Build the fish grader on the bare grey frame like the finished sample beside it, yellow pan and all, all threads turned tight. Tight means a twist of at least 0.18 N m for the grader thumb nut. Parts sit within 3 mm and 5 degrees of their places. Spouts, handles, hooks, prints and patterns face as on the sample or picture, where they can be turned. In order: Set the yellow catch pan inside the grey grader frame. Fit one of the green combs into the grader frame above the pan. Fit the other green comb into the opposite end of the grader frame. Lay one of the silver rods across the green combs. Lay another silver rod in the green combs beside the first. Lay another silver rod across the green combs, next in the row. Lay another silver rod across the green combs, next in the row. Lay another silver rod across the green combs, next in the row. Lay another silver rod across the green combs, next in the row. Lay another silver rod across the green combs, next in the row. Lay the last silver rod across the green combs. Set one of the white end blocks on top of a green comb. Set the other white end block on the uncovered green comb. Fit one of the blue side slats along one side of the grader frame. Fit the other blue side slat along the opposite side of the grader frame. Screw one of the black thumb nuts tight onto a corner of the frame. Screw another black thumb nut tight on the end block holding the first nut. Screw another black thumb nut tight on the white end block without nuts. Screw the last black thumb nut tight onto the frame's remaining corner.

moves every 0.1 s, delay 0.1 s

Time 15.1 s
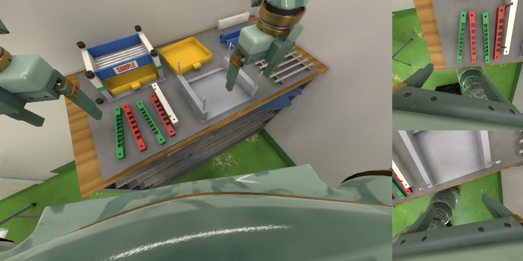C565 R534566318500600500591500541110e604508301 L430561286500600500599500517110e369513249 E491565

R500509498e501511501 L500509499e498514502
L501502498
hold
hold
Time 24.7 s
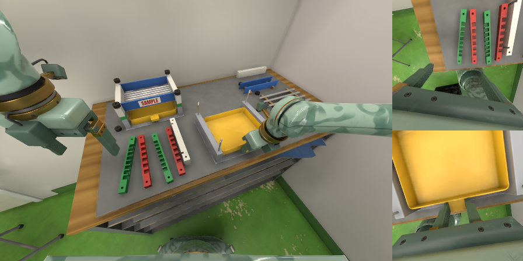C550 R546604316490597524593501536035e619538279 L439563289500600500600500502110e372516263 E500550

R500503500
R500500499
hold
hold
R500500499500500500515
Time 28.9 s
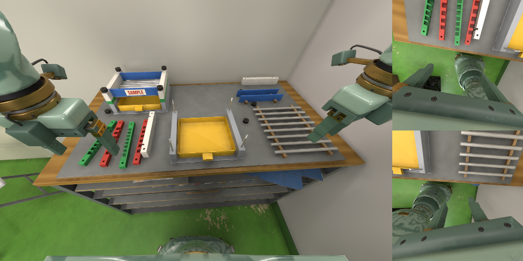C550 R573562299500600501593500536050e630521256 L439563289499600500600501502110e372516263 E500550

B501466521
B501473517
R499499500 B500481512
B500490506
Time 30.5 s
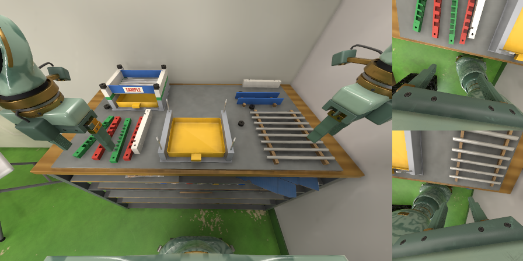C550 R574562299500600501593500536050e631521256 L431569297500600500600500497086e369522261 E500550

L468523532501504500489
L468524533501505500500
L468524533501505500490
L467524534501505500500
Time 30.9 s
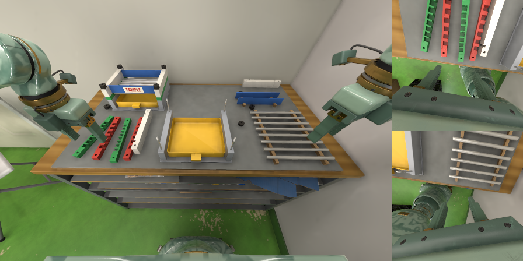C550 R574562299500600501593500536050e631521256 L417579311500600500600500491065e367530259 E500550

L467524534501505500489
L468524534501505500500
L468523533501504501491
L470522531501504501500
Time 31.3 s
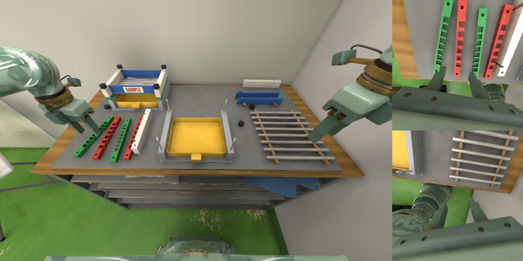C550 R574562299500600501593500536050e631521256 L403590326500600500599500484045e368535262 E500550

L473520528501504500497
L480514522501503500500
L488509514501502500500
L495503506
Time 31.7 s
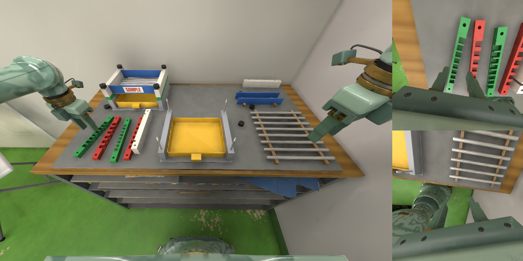C550 R574562299500600501593500536050e631521256 L394597335501600500598499479042e371538267 E500550

L499500502
hold
hold
hold
hold
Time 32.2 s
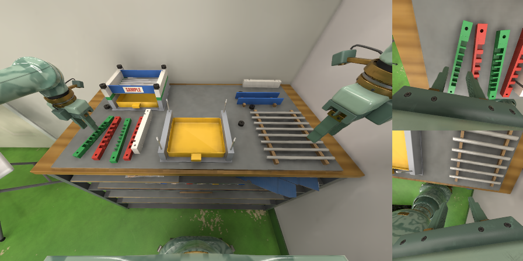C550 R574562299500600501593500536050e631521256 L393597336500600501598500479042e371538267 E500550

hold
L500499499
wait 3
L500506500
L499514501501500500500
L499521501
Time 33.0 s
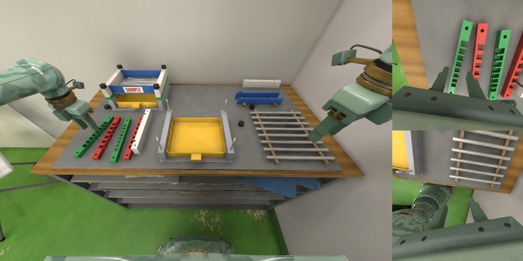C550 R573562299500600501593500536050e631521256 L393601336500600501598500479042e371539267 E500550

L499523500501499500500
L500518500
L500512500
L500506499
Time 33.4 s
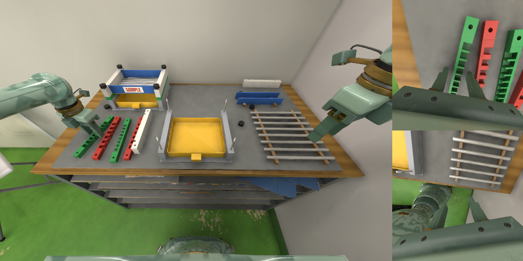C550 R574562299500600501593500536050e631521256 L393608337500600502598500480042e371542267 E500550

hold
hold
L500499500500500500470
hold
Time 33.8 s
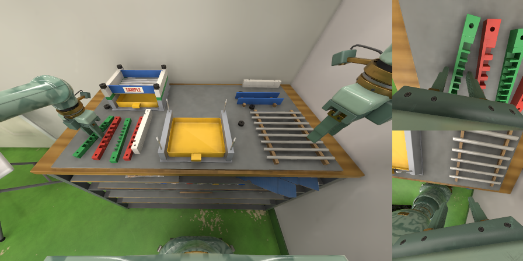C550 R574562299500600501593500536050e631521256 L393608337500600502598500480030e371542267 E500550

hold
hold
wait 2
L500492499
L501483499
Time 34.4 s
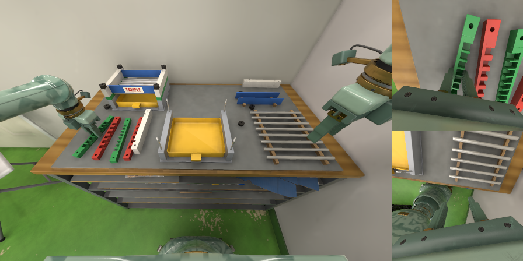C550 R574562299500600501593500536050e631521256 L393607336500600502598500480021e371542267 E500550

L505471500
L510463500500499500500e501484502
L522463499500498500500e503483505
L533469498500498500500e506484509
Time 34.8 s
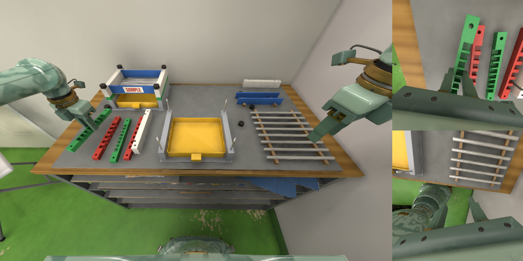C550 R574562299500600501593500536050e631521256 L398593336501600502598500482021e371536268 E500550

L542477498499497500500e510488515
L547482498499496499500e512490517
L549486498500496499500e516490521
L549486498500496500500
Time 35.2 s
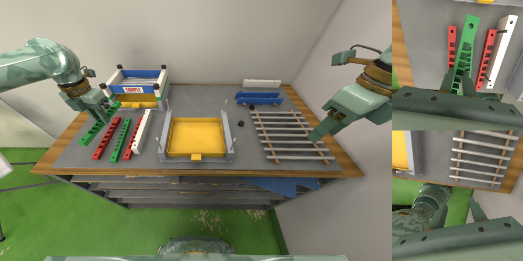C550 R574562299500600500593500536050e631521256 L418585336501600502599499487021e376531275 E500550

L549486498500496500500
L550485498500497499500
L549485498500497499500
L549486497500496500500
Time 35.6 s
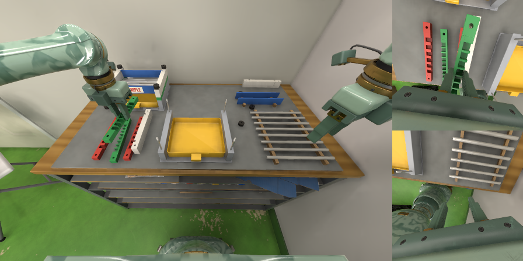C550 R573562299500600501593500536050e631521256 L440579335501600501600499492021e386525285 E500550

L549486497500496500500
L548486498500496499500
L545486498500497499500
L540488498500497500500
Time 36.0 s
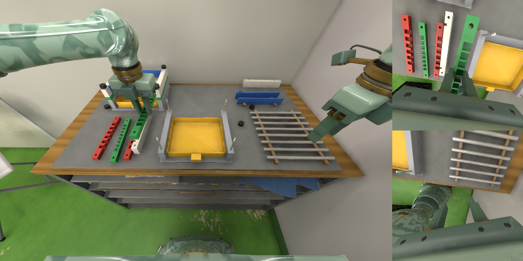C550 R573562299500600501593500536050e631521256 L460573334501600501600499498021e400519293 E500550

L529491499
L518494499500499499500
L508496499
hold
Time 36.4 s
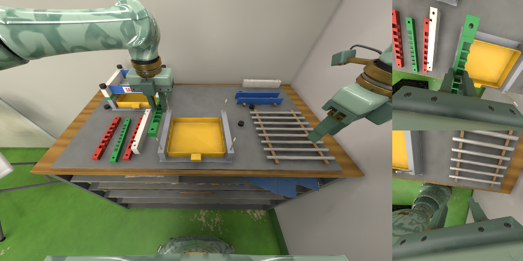C550 R573562299500600501593500536050e631521256 L470571334501600501600499501021e407516296 E500550

hold
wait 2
L500506500
L500512500501500501500
L500512499
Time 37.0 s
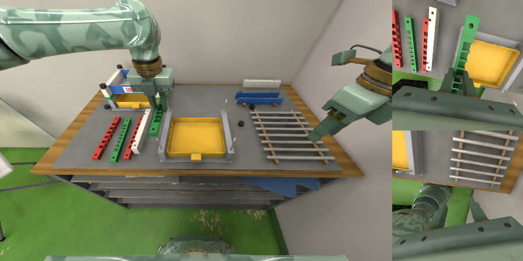C550 R573562299500600501593500536050e631521256 L470573334501600501600499501021e407517297 E500550

L500509499
L500507499
L500505500
hold
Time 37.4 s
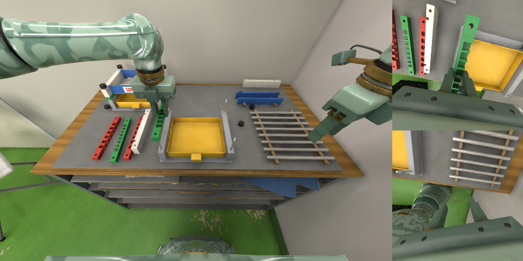C550 R574562299500600501593500536050e631521256 L470577334501600501600499501021e407519297 E500550

hold
L500499499
hold
L500500499
L500506499
L500513500
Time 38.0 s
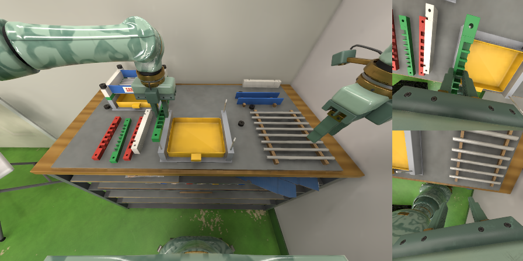C550 R573562299500600501593500536050e631521256 L470578334501600501600499501021e407520297 E500550

L500520500
L500525499
L500524499
L500519499
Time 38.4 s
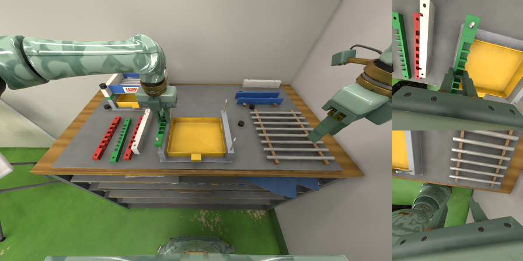C550 R573562299500600501593500536050e631521256 L470588334500600501600500501021e407526298 E500550

L499513499
L498508500
L499503500
hold
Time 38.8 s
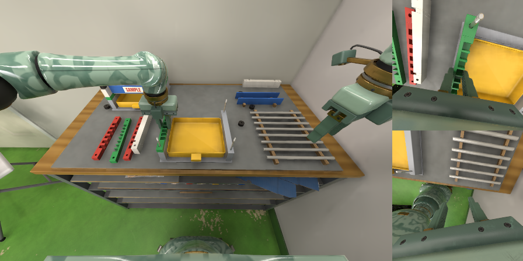C550 R573562299500600501593500536050e631521256 L469593334501600501600499501021e406529299 E500550

hold
hold
L500500499500500500515
hold
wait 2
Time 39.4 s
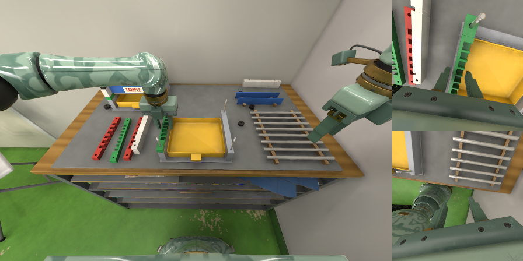C550 R573562299500600501593500536050e631521256 L469593334501600501600499501036e406529299 E500550

L500498500
L499490500
L497482500501500500500
L489479502502499500500
L478481505503499500500
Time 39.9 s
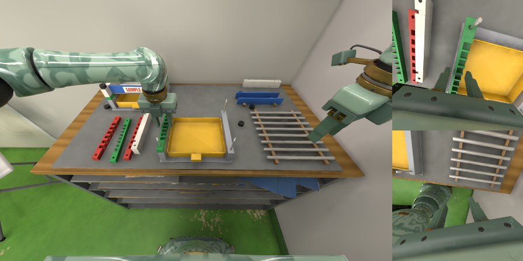C550 R573562299500600501593500536050e631521256 L468588334501600502600499501036e404525297 E500550

L464490508505498500500
L453500510507498501503
L448506511508498501500
L447507511509497500500
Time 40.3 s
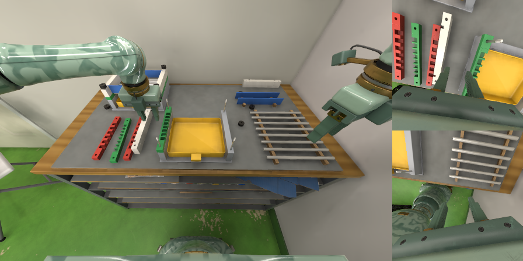C550 R574562299500600501593500536050e631521256 L451585338500599511600500504039e391527289 E500550

L447507512509497500500
L448507512508498500503
L455508510507498501500
L465509507506498501500
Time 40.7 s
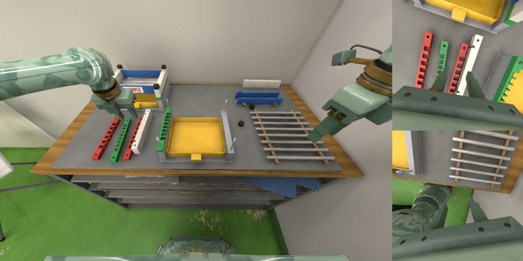C550 R574562299500600501593500536050e631521256 L429589344499597523600499507042e378532277 E500550

L480512504
L492514501
L498509500501500500500
L500503500
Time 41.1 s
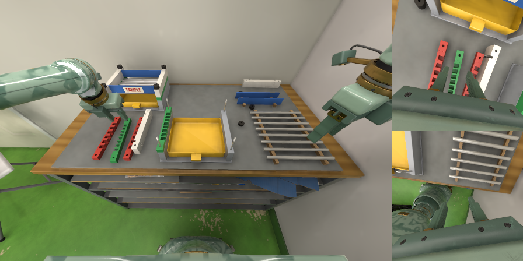C550 R574562299500600501593500536050e631521256 L421594345499596527600499509042e376535274 E500550

hold
hold
hold
L500507499
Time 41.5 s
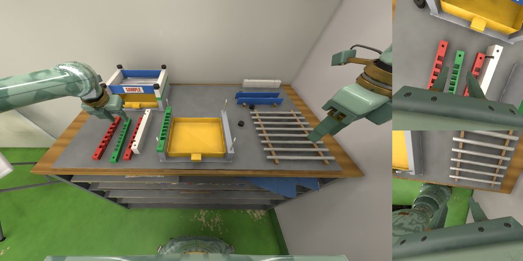C550 R574562299500600501593500536050e631521256 L421594345499596528600499509042e376535274 E500550

L500516499
L500524500
L500526500
L500522499
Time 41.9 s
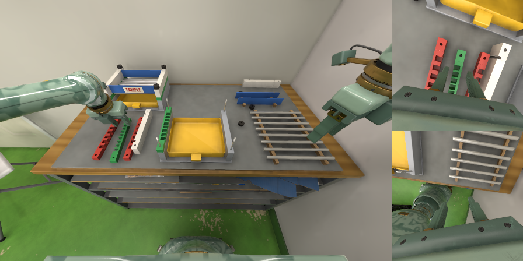C550 R573562299500600501593500536050e631521256 L421604346498596528600499509042e376539275 E500550

L500514499500499500500
L500506500
L500502500500500500500
hold
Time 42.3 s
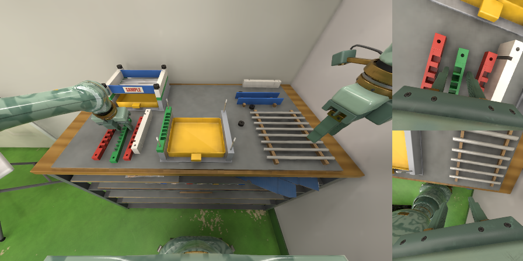C550 R573562299500600501593500536050e631521256 L421608346498596527600499510042e377541275 E500550

L500499499
L500499499500500500470
hold
hold
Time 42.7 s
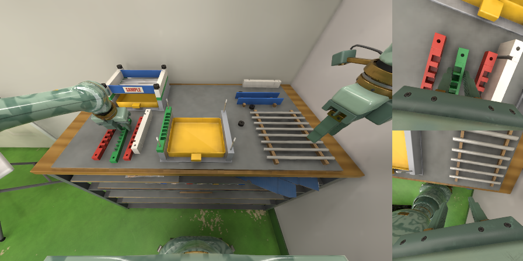C550 R574562299500600501593500536050e631521256 L421608345498596527600499509021e377541275 E500550

hold
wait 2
L500490500
L500479500
L501467499
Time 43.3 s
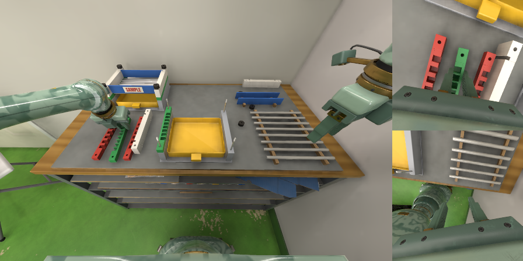C550 R574562299500600500593500536050e631521256 L421604345498596528600499509021e376540275 E500550

L500458499
L500454500
L501453500500500500500
L503453499
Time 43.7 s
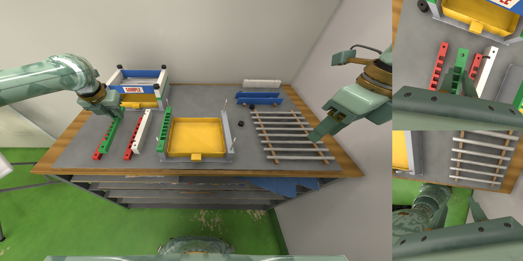C550 R574562299500600501593500536050e631521256 L421585345499596528600499509021e376532274 E500550

L506453499
L516456500e510476508
L528462500500501500500e516474513
L540474500
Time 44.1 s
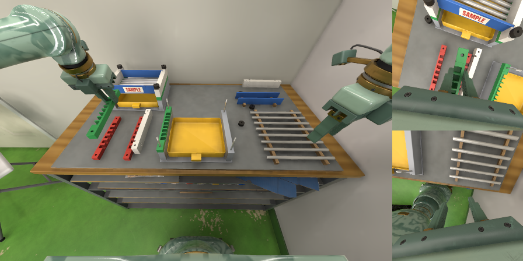C550 R574562299500600500593500536050e631521256 L428566345499596528600499508021e380522277 E500550

L549486500500501500500
L554497500499501500500
L556502501499502500500
L556503500
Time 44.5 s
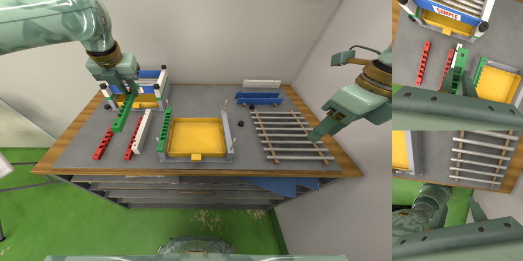C550 R573562299500600500593500536050e631521256 L451564345499596527600499507021e393517288 E500550

L556503500500502499500
L556504500
L556505500
L556504500500501499500
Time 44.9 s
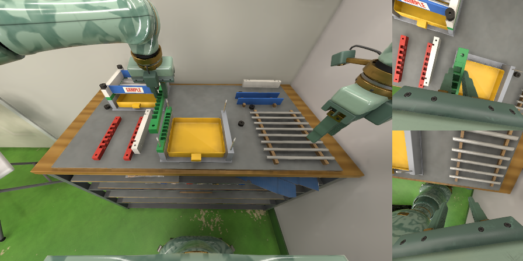C550 R573562299500600501593500536050e631521256 L475566346499596527600499505021e412514297 E500550

L556504500500502499500
L556504500
L556504501501502500500
L556504501
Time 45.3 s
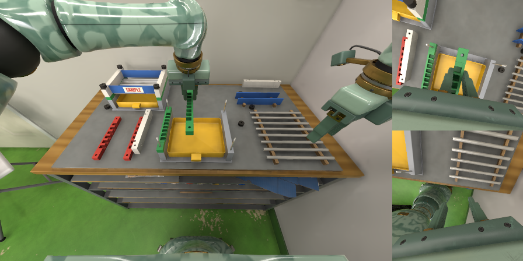C550 R573562299500600501593500536050e631521256 L500568346500596526600499503021e434514302 E500550

L555504500500502499500
L552503500
L548502501
L536502501501501500500
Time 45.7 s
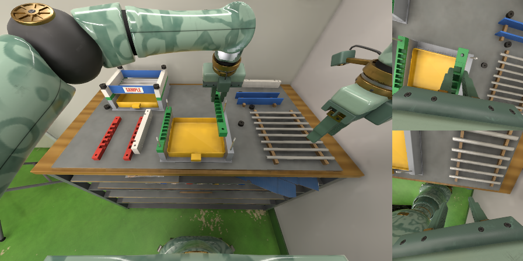C550 R573562299500600501593500536050e631521256 L523570347500597526600499502021e457518301 E500550

L523501500
L510500500
hold
hold
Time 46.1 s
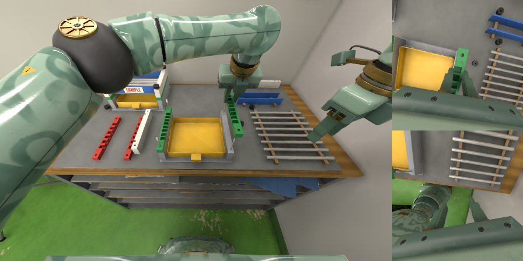C550 R573562299500600501593500536050e631521256 L529571347500596527600499501021e464520300 E500550

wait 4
L499499500
hold
hold
hold
L499506499
